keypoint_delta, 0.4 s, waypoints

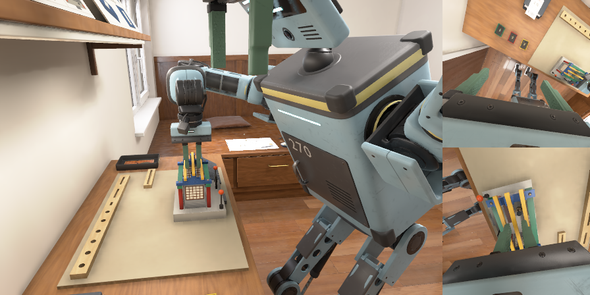R -89 326 776, 0 100 0, -99 0 -12, 23. L 17 18 376, 0 100 0, -37 0 93, 110. Base. Camera 478, -1 34 94, 100 2 0

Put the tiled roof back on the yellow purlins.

R500483508505500502496500501 L500500500 B500500500
